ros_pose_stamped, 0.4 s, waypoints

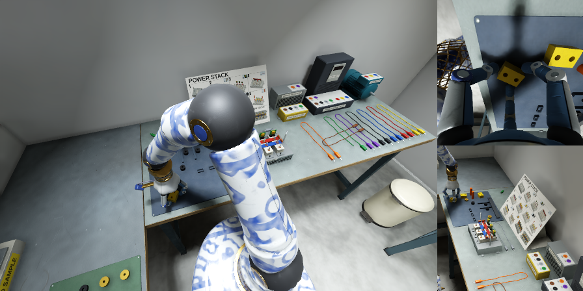R 364 249 24, 0 0 -100, 92 -40 0, 46, tips 0 -31 146, 27 16 146, -27 15 147. Base. Camera 16 135 690, 64 -13 -76, -20 -98 0
pose: {position: {x: 0.3640, y: 0.2489, z: 0.0236}, orientation: {x: -0.838, y: -0.546, z: -0.002, w: 0.001}}
gripper: {position: 0.0462}
thumb: {thumb_x: 0.0000, thumb_y: -0.0310, thumb_z: 0.1462}
index: {index_x: 0.0271, index_y: 0.0157, index_z: 0.1464}
middle: {middle_x: -0.0271, middle_y: 0.0152, middle_z: 0.1467}
base: {forward: 0.0000, left: 0.0000, turn_left: 0.000}

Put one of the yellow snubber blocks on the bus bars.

pose: {position: {x: 0.3640, y: 0.2489, z: 0.0235}, orientation: {x: -0.837, y: -0.546, z: -0.003, w: 0.001}}
gripper: {position: 0.0231}
thumb: {thumb_x: 0.0000, thumb_y: -0.0191, thumb_z: 0.1462}
index: {index_x: 0.0165, index_y: 0.0094, index_z: 0.1464}
middle: {middle_x: -0.0154, middle_y: 0.0088, middle_z: 0.1467}
base: {forward: -0.0001, left: 0.0000, turn_left: 0.000}
